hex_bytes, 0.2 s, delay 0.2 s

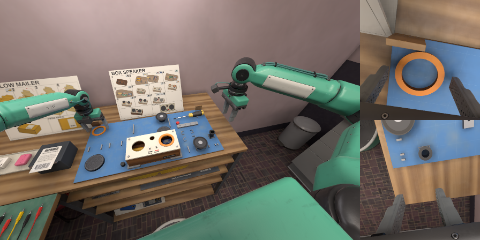R 224 391 436, 1 100 0, -26 0 97, 46. L -472 537 485, 1 100 0, 97 0 24, 92. Base. Camera 573, 0 70 72, 100 0 0

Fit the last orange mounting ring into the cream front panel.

80080080080080080094B8067FB80A8008008002AD800800800
